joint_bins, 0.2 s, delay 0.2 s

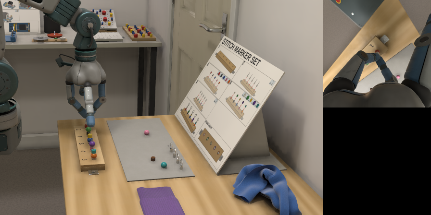R joints 70 -81 -9 134 0 55 13, 362 -105 69, 0 0 -100, 100 -3 0, 0, tips 0 -3 156, 128 0 134, 0 6 155, -128 0 134. Torso joints 468. Base. Camera 204 -1452 580, 26 90 -34, 97 -26 4

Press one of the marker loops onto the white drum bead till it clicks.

128 128 130 129 128 125 128 1 128 128 128 128 128 128 128 128 128 128 128 128 128 128 128 128
